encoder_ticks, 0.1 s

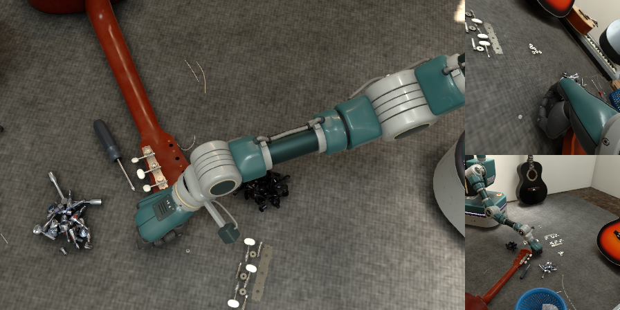R joints 33 19 7 47 16 -47 -7, 658 -388 1, 0 0 -100, 97 -23 0, 0, tips 18 37 107, 19 52 107, 7 45 65, -10 42 57, -22 41 52. Torso joints 9. Camera 823 -87 1004, -34 -33 -88, -80 60 8
2428,2266,2126,2587,2232,1515,1972,0,18,37,107,19,52,107,7,45,65,-10,42,57,-22,41,52,9

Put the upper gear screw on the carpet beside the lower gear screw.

2430,2266,2126,2581,2232,1521,1970,0,18,42,104,19,51,107,7,45,65,-11,42,57,-22,41,52,9
